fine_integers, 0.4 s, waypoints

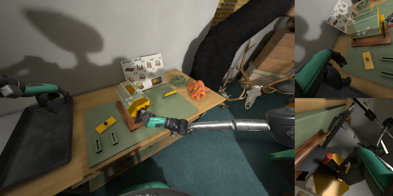R 463 -57 146, 90 43 -2, -43 90 1, 7, tips 15 31 124, 16 62 126, 7 45 63, -10 43 56, -22 42 50. L 451 311 284, 0 0 -100, -88 48 0, 38, tips 15 -21 124, 23 -73 125, 6 -74 125, -10 -41 66, -21 -39 59. Base. Head -9 40. Camera 101 -14 605, 73 -12 -68, -16 -99 1
46259,-5657,14603,-3457,15633,3490,736,1520,3101,12395,1583,6212,12556,659,4462,6269,-1006,4345,5569,-2213,4155,5048,45144,31114,28424,15987,-26993,-10,3774,1515,-2066,12413,2346,-7329,12500,623,-7351,12546,-973,-4056,6622,-2144,-3881,5949,0,0,0,-1642,7048

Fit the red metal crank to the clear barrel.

47043,-5308,14578,-3457,15643,3481,0,1722,4913,11791,1875,4292,11844,652,4419,6305,-1035,4277,5596,-2181,4156,5037,45158,31112,28417,15986,-26992,-11,3753,1526,-2054,12414,2341,-7262,12495,621,-7359,12545,-976,-4059,6569,-2125,-3875,5950,0,8,1,-1624,7046
